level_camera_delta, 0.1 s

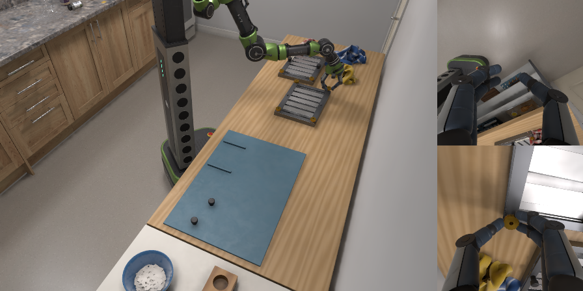R 590 989 1478, 0 100 0, -97 0 23, 17, tips 0 -17 144, 12 17 146, -12 16 145. L 151 906 2305, 0 100 0, 93 0 37, 30, tips 0 24 145, 12 -23 146, -12 -23 147. Base. Camera 1904, 0 69 72, 100 0 0

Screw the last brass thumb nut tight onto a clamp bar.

R501504500500500500485t500509497i500491497m500491497 L500500500500500500501t500499500i500500500m500500500 B500500500
